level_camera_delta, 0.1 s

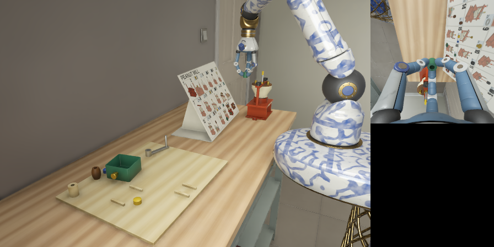R 259 217 1188, -1 100 -1, -54 0 84, 14, tips 0 -15 146, 13 7 146, -13 7 146. Base. Camera 475, -1 35 94, 100 2 0

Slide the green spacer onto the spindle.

R528489544501499500487t500510494i487491492m514493492
